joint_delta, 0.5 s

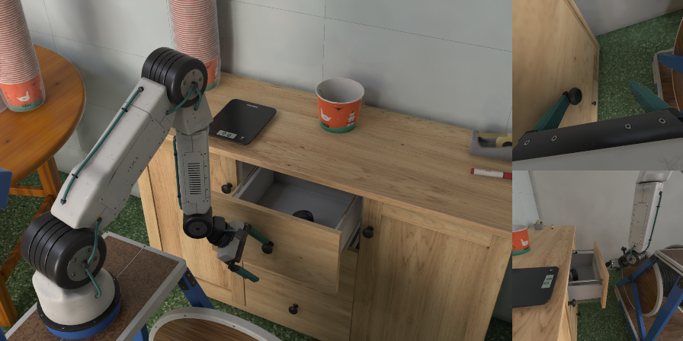R joints 102 51 132 -133 46 25, 22 -475 664, -61 -33 -72, -21 94 -26, 110. Camera -562 594 1948, 37 -69 -62, -89 -45 -3

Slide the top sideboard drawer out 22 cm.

R516503557465534542500
